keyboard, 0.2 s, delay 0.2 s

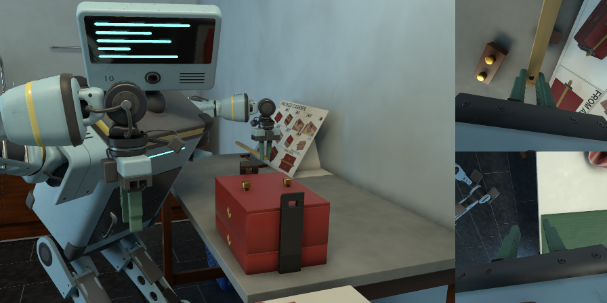R -168 288 719, 1 100 -1, 46 -1 -89, 41. L 159 418 1749, 0 100 -1, 94 1 33, 17. Base. Camera 479, 0 22 98, 100 -1 0

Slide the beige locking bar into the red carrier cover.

L> a2 r3 s1 x17
